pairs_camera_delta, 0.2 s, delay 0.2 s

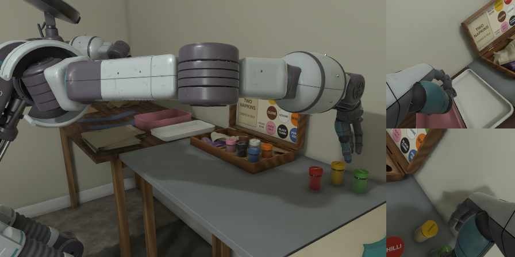R 486 73 1023, 18 96 20, 57 -27 77, 57, tips 21 19 153, 30 97 154, 6 97 154. L -206 -165 1628, 10 94 31, -89 23 -39, 0, tips 44 -96 117, 41 -136 150, 8 -50 80. Base. Camera 497, -4 -96 -28

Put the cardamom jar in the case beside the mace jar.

R: position x=+18 y=+15 z=-19 rotation rx=-0.5 ry=+3.8 rz=-0.5 thumb thumb_x=+0 thumb_y=+0 thumb_z=+0 index index_x=+0 index_y=+0 index_z=+0 middle middle_x=+0 middle_y=+0 middle_z=+0 | L: position x=+0 y=+0 z=+0 thumb thumb_x=+0 thumb_y=+0 thumb_z=+0 index index_x=+0 index_y=+1 index_z=+0 middle middle_x=+0 middle_y=+0 middle_z=+0 | base forward=+0 left=+0 turn_left=+0.0
